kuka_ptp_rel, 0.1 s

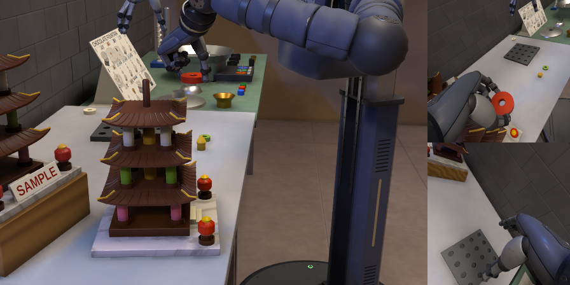R joints 95 84 -74 131 -102 79 -135, 438 -319 316, 0 0 -100, 100 5 0, 96, tips 15 -12 123, 21 106 124, 4 106 125, -13 107 122, -28 104 102. L joints 80 60 -69 111 111 -67 0, 446 148 284, -30 -20 -93, -56 83 0, 32, tips 16 -14 124, 15 -76 125, 7 -44 65, -10 -41 58, -21 -41 53. Torso joints 674. Base. Camera 793 1238 540, -32 -89 -34, -94 34 0

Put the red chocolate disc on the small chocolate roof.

R: PTP_REL {A1 -0.09, A2 0.06, A3 -0.07, A4 0.06, A5 -0.10, A6 -0.12, A7 0.02}
L: PTP_REL {A1 1.33, A2 -0.93, A3 0.48, A4 -4.29, A5 1.37, A6 -2.66, A7 -2.38}
L: GRIP(16.7)
